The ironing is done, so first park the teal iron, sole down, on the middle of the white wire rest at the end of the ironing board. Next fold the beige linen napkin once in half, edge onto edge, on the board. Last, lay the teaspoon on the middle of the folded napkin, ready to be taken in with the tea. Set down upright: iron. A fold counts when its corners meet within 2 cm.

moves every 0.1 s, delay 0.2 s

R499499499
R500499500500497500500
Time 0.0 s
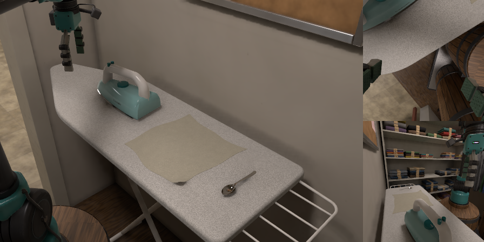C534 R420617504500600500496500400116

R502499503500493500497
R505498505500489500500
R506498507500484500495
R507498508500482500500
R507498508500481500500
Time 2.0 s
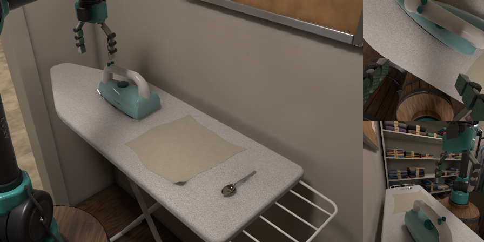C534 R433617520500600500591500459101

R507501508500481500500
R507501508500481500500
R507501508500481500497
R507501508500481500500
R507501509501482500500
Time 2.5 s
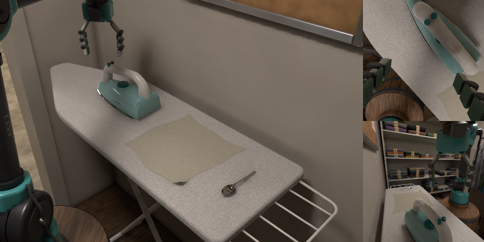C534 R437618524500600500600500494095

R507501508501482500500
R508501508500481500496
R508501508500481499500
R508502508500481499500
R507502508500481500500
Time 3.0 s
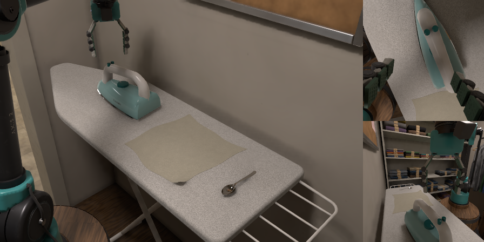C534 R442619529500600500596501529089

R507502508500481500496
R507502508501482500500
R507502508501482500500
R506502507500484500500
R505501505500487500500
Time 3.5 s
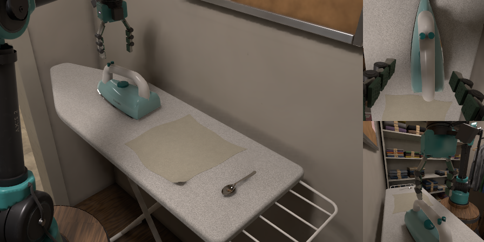C534 R446621534500600500580500560085

R503500502500492500500
hold
hold
hold
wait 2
R499498499
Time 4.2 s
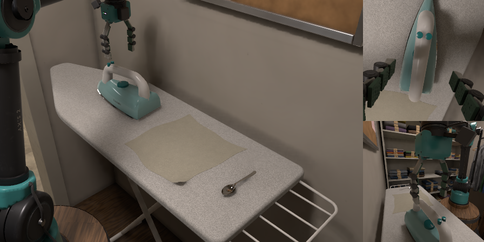C534 R448622536500600500569500572085

R499497498
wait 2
R499500499500499500497
R500502498
R500506497501499500496
R502513495501497500500
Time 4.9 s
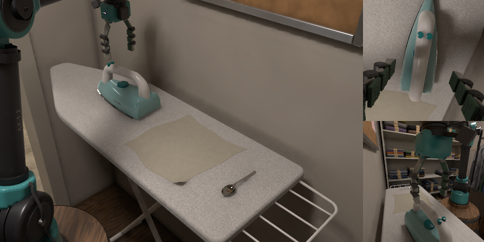C534 R448622536500600500569501572085

R502520494500496500497
R502524494500497500500
R502525495500498499500
R501524496
R500522498500499500497
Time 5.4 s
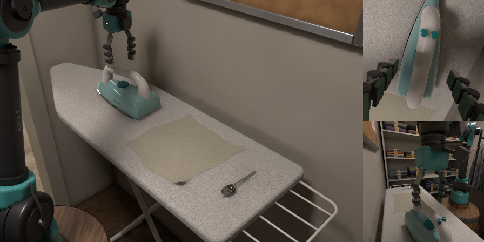C534 R449630534500600500566500575078

R499516499
R499510499
hold
hold
hold
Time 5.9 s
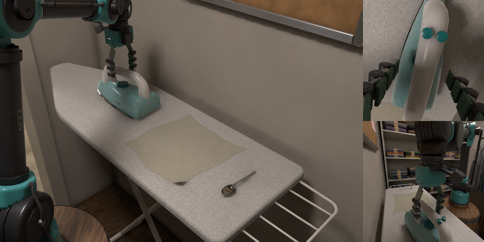C534 R449641534500600500565500576075

R500499499500500500460
R500499499500500500460
R499499499500500500460
hold
R499498499500500500460
R500498499500500500460
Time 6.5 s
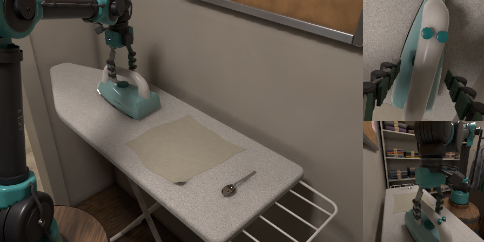C534 R449642534500600500565500576067

R500499499500500500460
hold
hold
hold
R500496499500501500500
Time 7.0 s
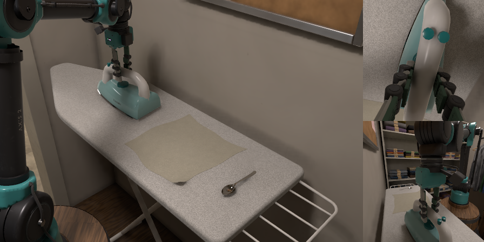C534 R449642533500600500565500576028

R500491499500502500500
R501482498500504500500
R501471496500507500500
R505462490501510500500
R512464483501512500500
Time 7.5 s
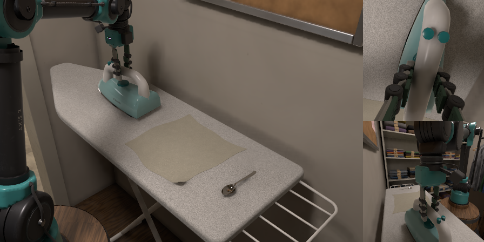C534 R449639533500600500567500574027

R520473474500513500500
R528485466499513500500
R532492460500513500500
R533494458500514500500
R533495458500514499500
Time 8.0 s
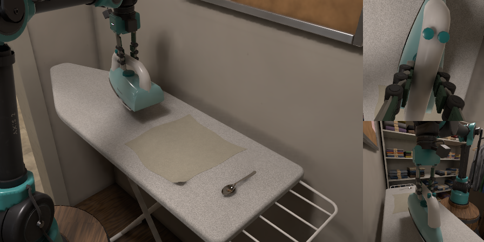C534 R458627523500600500582500558027

R534495458500513499500
R534495457500513500500
R534495457500513500500
R534495458500514499500
R534495458500514499500
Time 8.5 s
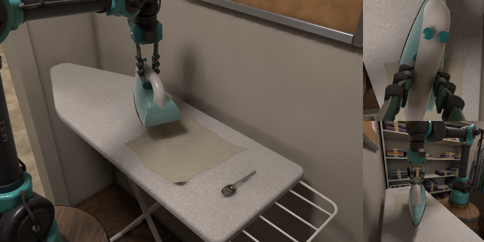C534 R476626501499600500594500535027

R534495457499513500500
R534495458499513500500
R534495458500514499500
R534495458500514499500
R534495457500513500500
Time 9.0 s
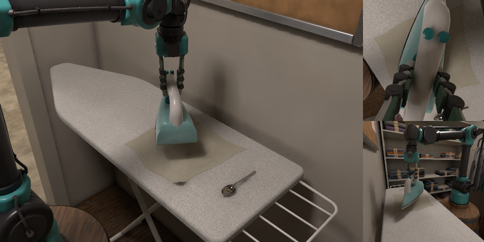C534 R494627478499600500599501511027

R534495458500513500500
R534495458500513499500
R535495458499513499500
R535495458499514500500
R535495459500514500500
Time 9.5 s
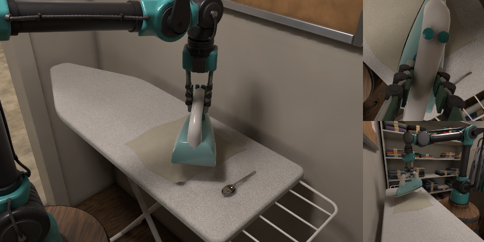C534 R512627456500600501599500485027

R534495459500513499500
R534495458500513499500
R535495458499513499500
R535495458500514500500
R534495458500514500500
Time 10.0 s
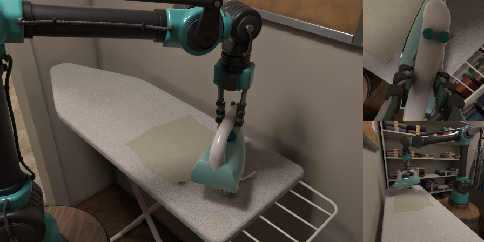C534 R530626434500600500592500461027

R534495458500513499500
R534496459499513499500
R533496460499513500500
R530499465500513500500
R524504472500511499500
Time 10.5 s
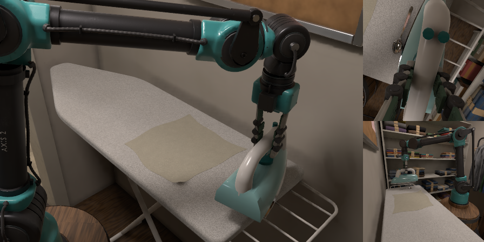C534 R549627411500600500579500439027

R516509480500508499500
R510514487
R506518492
R503520496
R501517499
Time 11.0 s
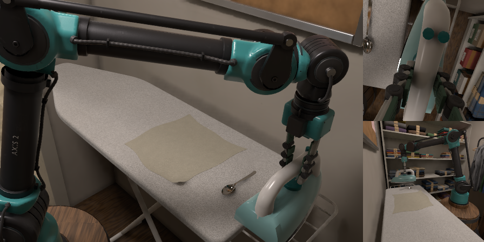C534 R560632397500600500568500426027

R499511500
R499504501
hold
R499495500
hold
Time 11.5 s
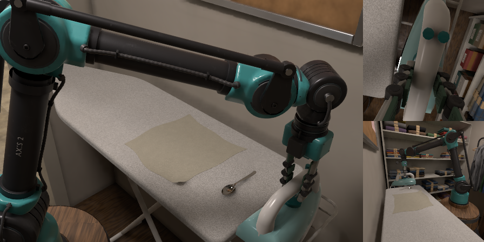C534 R562643396500600500568500427027

hold
hold
hold
R498494502
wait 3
R499495500
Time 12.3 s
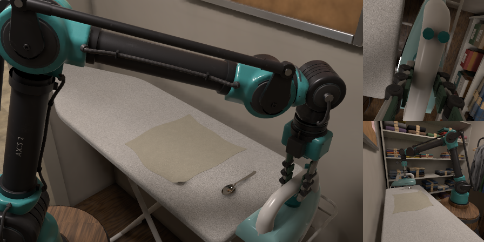C534 R561643397500600500568500427027

R499497500
R499499500
R499500500
R499499500
R499499500
R499499500
R499500500
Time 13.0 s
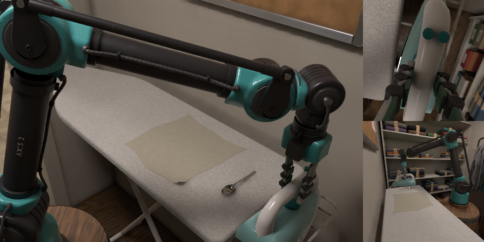C534 R561645397500600500568500427027

R499500500
R499495500
hold
hold
hold
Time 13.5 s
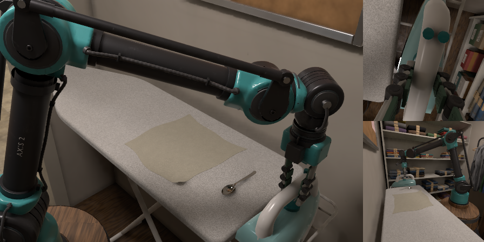C534 R562646397500600500568500427027

hold
hold
R499498500500500500538
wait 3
R499499500
hold
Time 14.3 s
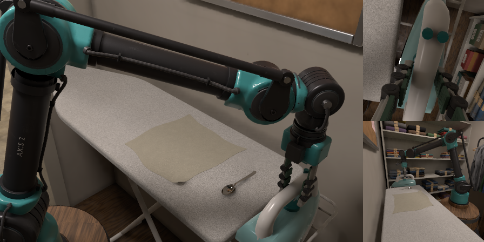C534 R562646397500600500568500427039

hold
hold
hold
R499494500
R499489500
R499478500
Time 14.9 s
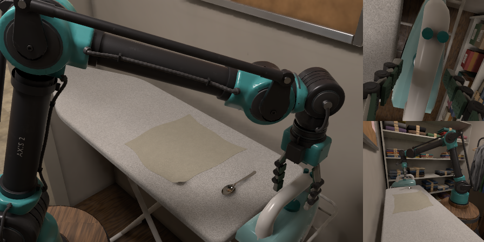C534 R562646397500600500568500427066

R499468501
R498461501
R497459502
R494465504500499499500
R490475507500498498493
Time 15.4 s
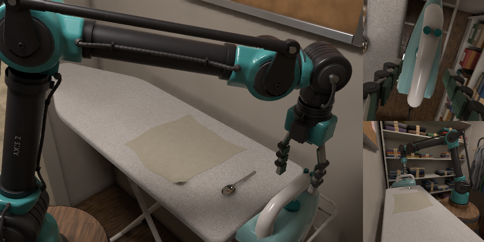C534 R561634397500600500568500427066

R484484511500493497500
R478489516500488495487
R473493520500484493500
R468496524500483493487
R466499525500483493500
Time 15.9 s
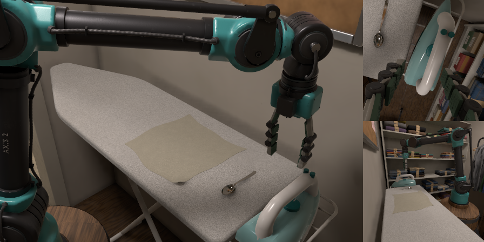C534 R554621403505600500577496436053

R467500525500482493492
R469501524500482493500
R470503523500483493492
R469505523500483493500
R468507523500482493494
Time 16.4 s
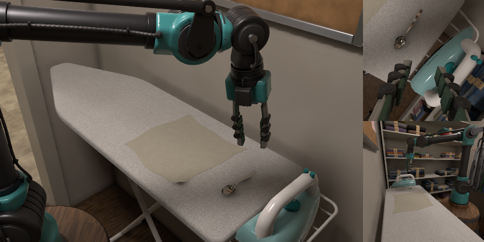C534 R537622416518598503592484464038

R468510524500482493500
R468512524501483494495
R468514525501483494500
R467517525500482493495
R467520525500482493500
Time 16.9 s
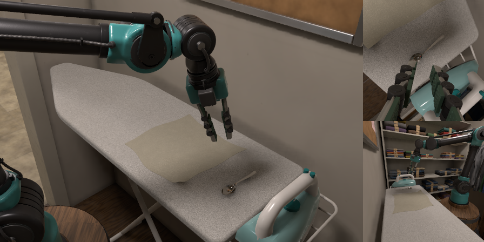C534 R521627429529595510596472495023

R467521525501483493495
R468521524501483494500
R469522523500482494496
R470522523500482493500
R471521523500482493497
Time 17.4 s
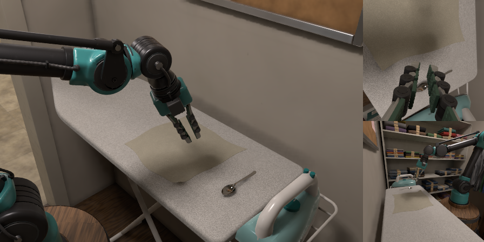C534 R504639442536591520588460525012

R471522523500482494500
R471523522500483494500
R476523518501485494500
R483521513501487495500
R489521509500491498500
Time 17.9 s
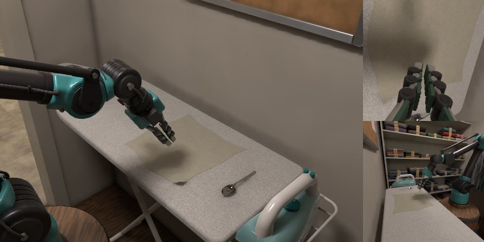C534 R488651454540586531570449551005

R492523506500496500504
R495520504500499500504
R497514502500500500504
R499507501500500501504
R499502500500500501504
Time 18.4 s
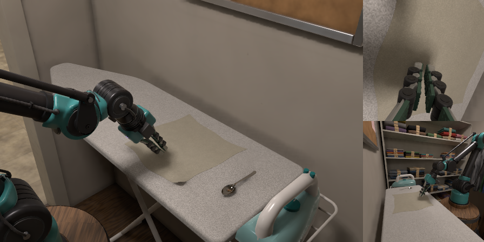C534 R484663458539585536562447558005

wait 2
R500499500
hold
R500499500500500500503
R499499500500500500503
R499499500500500500495
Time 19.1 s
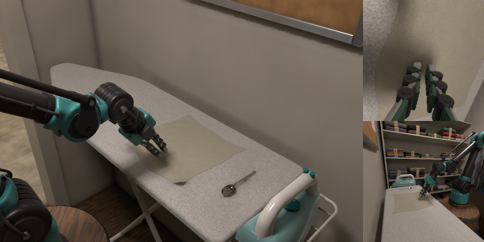C534 R484664458539585536562447558008

hold
R500499500
hold
hold
hold
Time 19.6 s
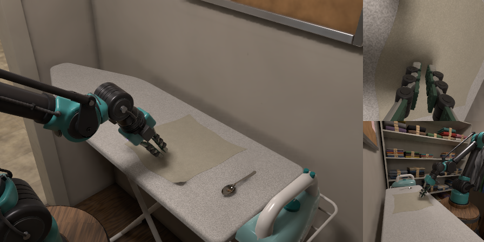C534 R484664458539585536562447558005

hold
R500500500
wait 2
R500499500
R500501500
R500503500
R500504500
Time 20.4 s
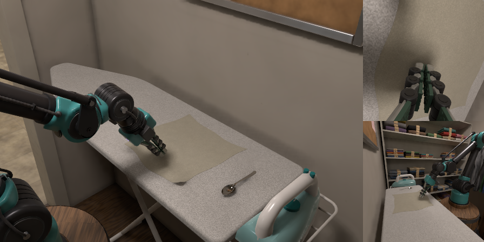C534 R484665458539585536562447558002

R499504500
R499503500
R500499500
hold
hold
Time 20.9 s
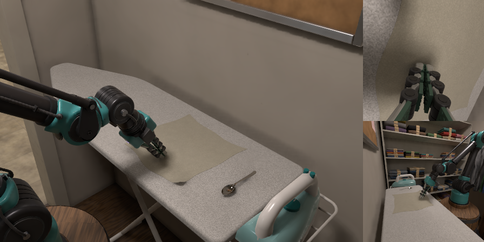C534 R484667458539585536562447558001

R499499500
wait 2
R499500500
R498501499
R494501495
R490500491
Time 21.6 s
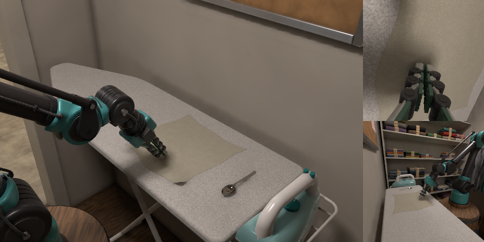C534 R484666458539585536562447558001

R485500487
R483500484
R482500483
R482500484
R484499486
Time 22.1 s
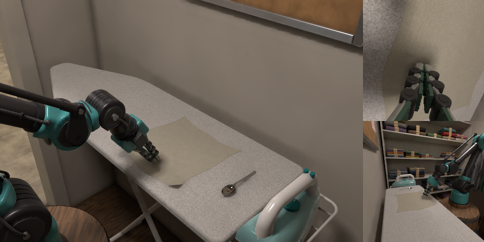C534 R478667452539585536562447558001

R487499488
R491500492
R495500495
hold
hold
